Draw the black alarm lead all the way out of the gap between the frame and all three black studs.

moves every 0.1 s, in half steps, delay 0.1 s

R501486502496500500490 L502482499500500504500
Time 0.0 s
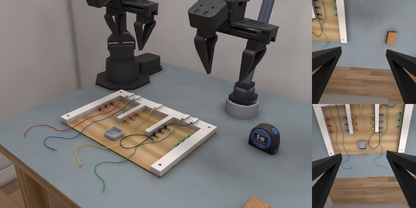C528 R485558436500600501576501435066 L534559385501600500576499435066

R498496496496504500500
R499510487495512498481
R497538473495520498500
R496570456497528497489
R494600443499532498500 L502482499
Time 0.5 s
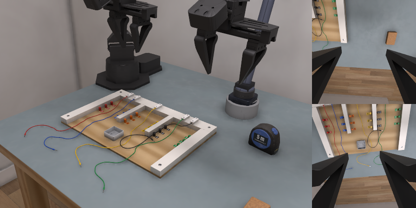C528 R485563433501600499570499429037 L534559385501600500576499435066

R495616434499534498489
R494626433498536496500
R493630431498536496490
R489632437498536496500
R488630444498536496500
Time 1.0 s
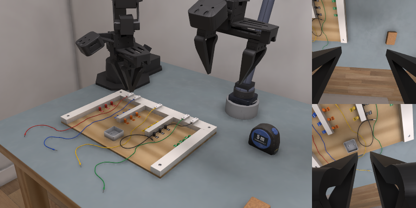C528 R484587421502600499551498414018 L534559385501600500576499435066

R489624457497534499500
R492612467497532499500
R495592478497524499500
R496570486497516499500
R497546493499510498500
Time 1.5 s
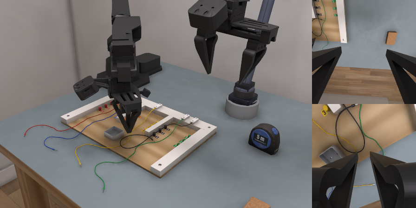C528 R483608414502600498534497406018 L534559385501600500576499435066

hold
hold
hold
R497500499
R497510497
R495522498497502499500
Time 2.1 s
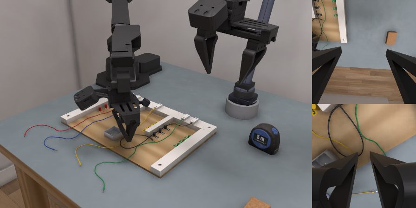C528 R483612414503600498532497405018 L534559385501600500576499435066

R494530496498504501500
R495530498
R497526497
R497522497
hold
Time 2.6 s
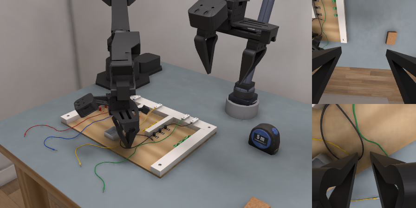C528 R482617414502600498531497405018 L534559385501600500576499435066

hold
hold
R497502499497502499497
R497504499497502499482
R499504498
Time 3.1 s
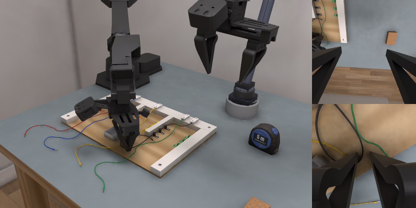C528 R482619414502600498531497405013 L534559385501600500576499435066

hold
hold
R501502493
R503488492
R503468492496498500500
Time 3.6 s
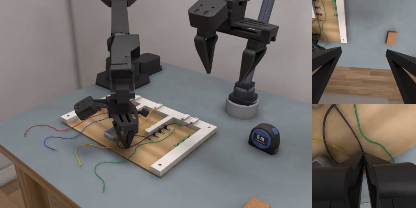C528 R482619415502600498530498405000 L534559385501600500576499435066

R504440489496492500500
R505410487496484500500
R504386479493476499500
R503368472491470500500
R504360465488466499500
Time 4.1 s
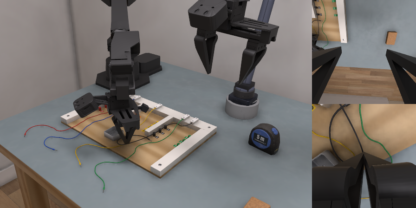C528 R482612415502600502538501408000 L534559385501600500576499435066

R505360463487462499500
R508368455487462499500
R514380448487462499500
R523412439489462500500
R529456437494464501500
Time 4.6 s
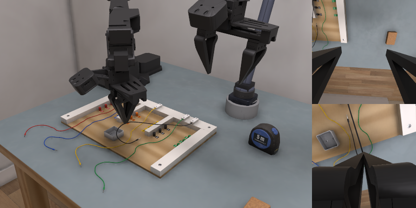C528 R483592407502600498560497420000 L534559385501600500576499435066

R530486445496466502500
R526496455497472499500
R518496472497480499500
hold
hold
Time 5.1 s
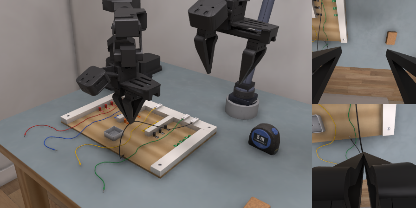C528 R487591399503600498574497433000 L534559385501600500576499435066

R506486493496498500500
hold
hold
hold
R505500491
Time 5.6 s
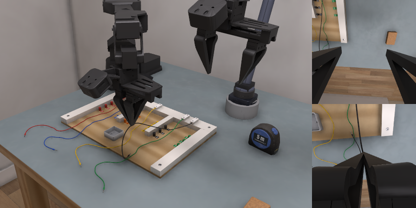C528 R487591398503600498575497434000 L534559385501600500576499435066

R504520485
R503548477
R499570474
R495584474
R490588474
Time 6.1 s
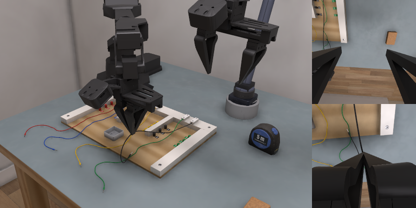C528 R488598396503600497576496435000 L534559385501600500576499435066

R490580478
R491570484
R495554489
R496538495
R497522497
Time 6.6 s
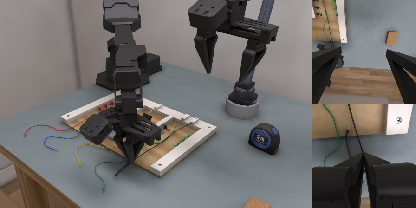C528 R487615392503600498576496435000 L534559385501600500576499435066

R497508497
hold
hold
R501472493493500499500
hold
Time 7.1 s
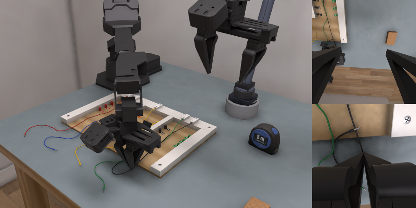C528 R487617392503600498576496435000 L534559385501600500576499435066

hold
hold
hold
R500470491493500499516
hold
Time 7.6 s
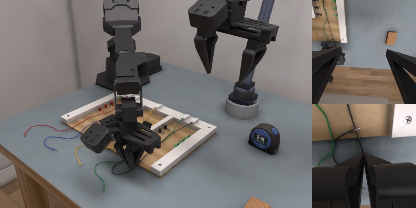C528 R487618392503600498576497435000 L534559385501600500576499435066

hold
hold
R499466494496500500500
R498460496497500499500
R497440497497500499504
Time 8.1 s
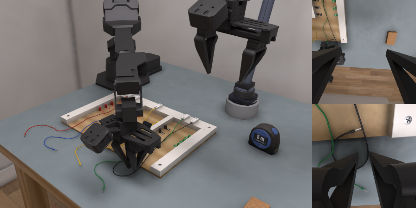C528 R487618393503600498576497435016 L534559385501600500576499435066

R495410498496500500500
R489378500494500501515
R480348505491500500500
R471328509488500499522
R464334514
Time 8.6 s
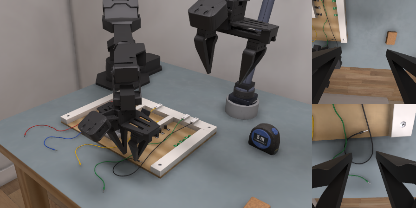C528 R485606395502600503576501435044 L534559385501600500576499435066

R463354516486502498522
R472378515
R482400513
R489422509
hold
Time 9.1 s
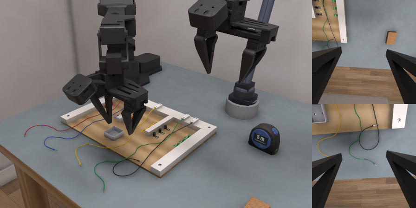C528 R480592398502600501576499435066 L534559385501600500576499435066

hold
hold
hold
hold
hold
